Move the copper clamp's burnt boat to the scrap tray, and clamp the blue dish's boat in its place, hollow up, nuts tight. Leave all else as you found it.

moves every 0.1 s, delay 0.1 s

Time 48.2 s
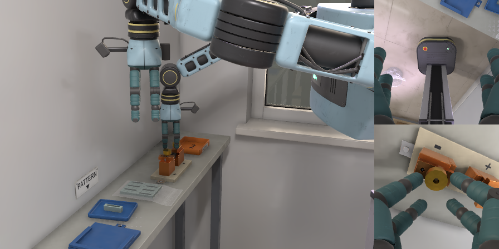C518 R486630622500600500482500402030t519477631i519523631m481522630r481478630e554540614 L476562483500600500493500600112t519566631i519434631m481434631r481566631e518517419

R509499510500582500500
R511498508500582500500
R513498505500582500500
R514499502500581500500
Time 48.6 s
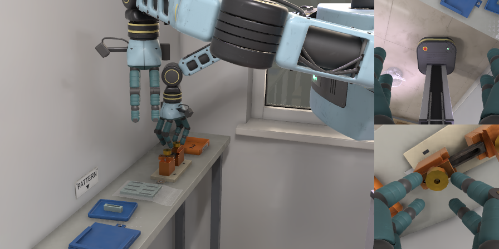C518 R488630625500600500412500453031t519476631i519524631m481524631r481477631e556539615 L476562483500600500493500600112t519566631i519434631m481434631r481566631e518517419

R514499500500581500500
R513499497500581500500
R513499495500582500500
R512499491500582500500
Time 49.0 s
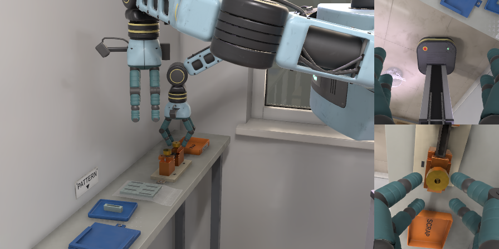C518 R492630625500600500408500538031t519476631i519524631m481524631r481477631e560538616 L476562483500600500493500600112t519566631i519434631m481434631r481566631e518517419

R510499489500582500500
R507499488500582500500
R505499487500582500500
R502499486500582500500
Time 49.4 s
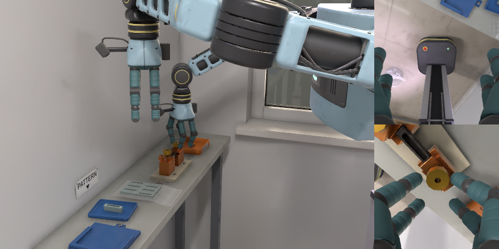C518 R495630622500600500483500599031t519476631i519524631m481524631r481477631e562537617 L476562483500600500493500600112t519566631i519434631m481434631r481566631e518517419

R499499486500582500500
R496499487500582500500t500505500i500495500m500495500r500505500
R494499488500582500500i500491500
R492499491500578500500t500505500i500496500m500495500r500505500e489501498
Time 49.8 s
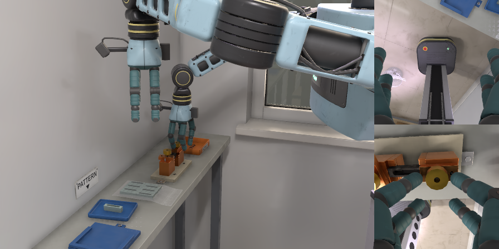C518 R494630618500600500558500582027t519479631i519522631m481522631r481479631e561538616 L476562483500600500493500600112t519566631i519434631m481434631r481566631e518517419

R494499493500557500500t500505500m500495500r500505500e490500498
R496498496500533500500t500499500i500501500m500495500r500505500
Rt500511496i500482494m500484494r500516494
Rt500520491i500469485m500472485r500527485
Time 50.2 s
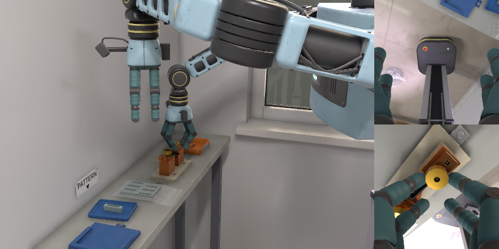C518 R492630616500600500594500534021t519482631i519519631m481513630r481487630e559538616 L476562483500600500493500600112t519566631i519434631m481434631r481566631e518517419

Rt500514494i500477490m500483491r500517491
Rt500513495i500480492m500492496r500507496
R503499500500487500500t500511496i500482493m500495498r500505498
R507499502500463500500t500510496i500484493m500496498r500504498
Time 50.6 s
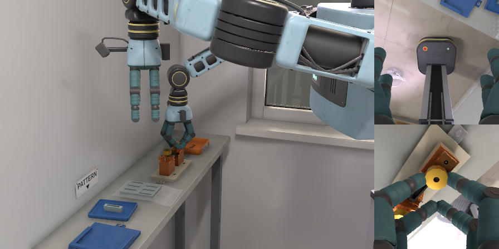C518 R492630616500600500594500534018t519483630i519517631m481506627r481494627e559538616 L476562483500600500493500600112t519566631i519434631m481434631r481566631e518517419

R509499505500440500500r500504498
R510499508500426501500t500509497i500485494m500497498r500503498
R508498510500421501500t500511496i500482493m500494497r500506497
R506498511500419501500t500513495i500479491m500491496r500509496
